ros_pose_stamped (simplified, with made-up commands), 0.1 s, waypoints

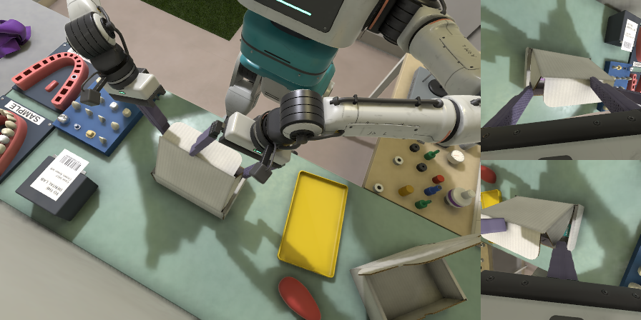R 479 -130 952, -1 44 -90, 3 -90 -44, 0. L 490 33 985, 14 -42 -90, 27 -86 44, 128. Camera 705 143 1541, -39 -13 -91, -49 87 9
right_pose: {position: {x: 0.4794, y: -0.1296, z: 0.9518}, orientation: {x: -0.974, y: -0.016, z: 0.002, w: 0.225}}
right_gripper: {position: 0.0000}
left_pose: {position: {x: 0.4905, y: 0.0329, z: 0.9853}, orientation: {x: 0.963, y: 0.150, z: 0.036, w: 0.221}}
left_gripper: {position: 0.1279}

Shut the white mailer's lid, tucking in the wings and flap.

right_pose: {position: {x: 0.4729, y: -0.1257, z: 0.9411}, orientation: {x: -0.975, y: 0.009, z: -0.001, w: 0.223}}
left_pose: {position: {x: 0.4779, y: 0.0320, z: 0.9627}, orientation: {x: 0.966, y: 0.121, z: 0.027, w: 0.226}}
left_gripper: {position: 0.1280}
